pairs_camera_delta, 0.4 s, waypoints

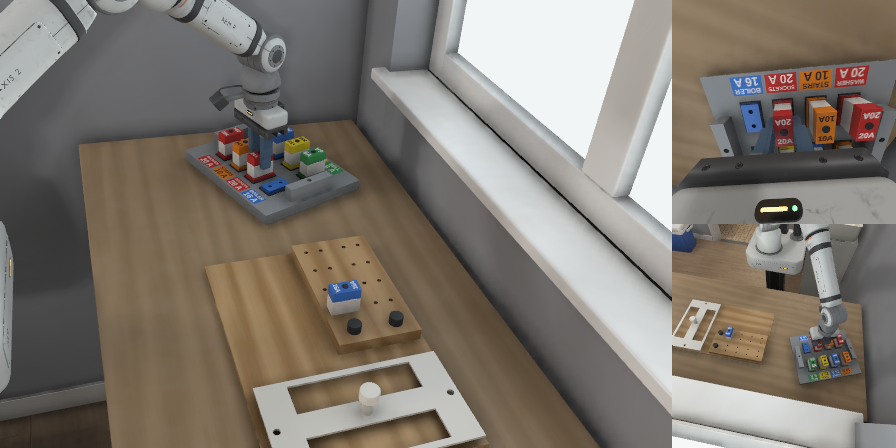R -148 -127 1413, -7 81 58, -64 -48 60, 23. Camera 776, 7 -82 -57

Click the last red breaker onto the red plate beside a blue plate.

position x=-1 y=-1 z=-1 rotation rx=+0.0 ry=+0.0 rz=+0.1 grip=+12
